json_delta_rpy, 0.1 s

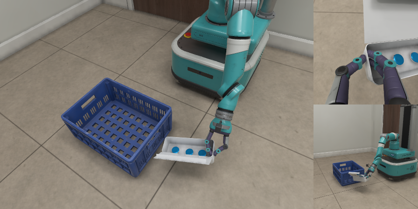R 605 234 174, 69 15 -70, 16 -99 -5, 0, tips 0 -5 122, 10 7 124, -10 8 123. Camera 975 282 844, -51 -40 -76, -56 83 -6

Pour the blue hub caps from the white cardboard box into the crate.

{}
